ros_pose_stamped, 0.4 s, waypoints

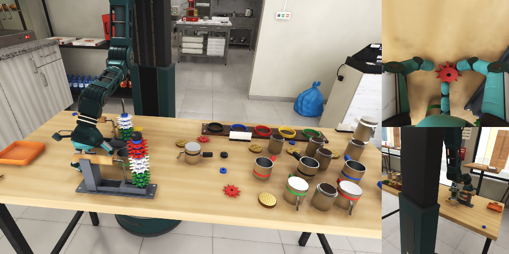R 501 82 0, 0 0 -100, -100 4 0, 50, tips 0 -33 138, 29 17 138, -29 17 137. Base. Camera 967 594 521, -82 -27 -51, -33 94 3
pose: {position: {x: 0.5014, y: 0.0816, z: -0.0004}, orientation: {x: 0.692, y: -0.722, z: 0.002, w: 0.001}}
gripper: {position: 0.0497}
thumb: {thumb_x: 0.0000, thumb_y: -0.0329, thumb_z: 0.1378}
index: {index_x: 0.0288, index_y: 0.0166, index_z: 0.1377}
middle: {middle_x: -0.0288, middle_y: 0.0167, middle_z: 0.1375}
base: {forward: 0.0000, left: 0.0000, turn_left: 0.000}

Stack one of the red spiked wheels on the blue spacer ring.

pose: {position: {x: 0.5012, y: 0.0816, z: -0.0023}, orientation: {x: 0.692, y: -0.722, z: 0.001, w: 0.001}}
gripper: {position: 0.0363}
thumb: {thumb_x: 0.0000, thumb_y: -0.0251, thumb_z: 0.1369}
index: {index_x: 0.0238, index_y: 0.0135, index_z: 0.1364}
middle: {middle_x: -0.0225, middle_y: 0.0129, middle_z: 0.1362}
base: {forward: -0.0003, left: 0.0000, turn_left: 0.000}
